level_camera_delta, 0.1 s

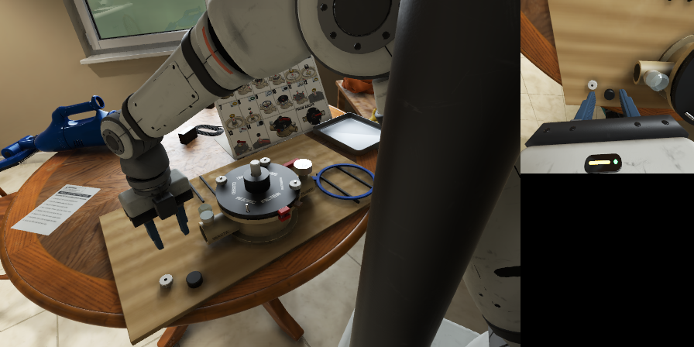R -213 412 408, -1 100 -1, 77 1 63, 44. Base. Camera 529, -6 57 82, 100 10 0

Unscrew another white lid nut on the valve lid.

R517479522500518500500 B500500500
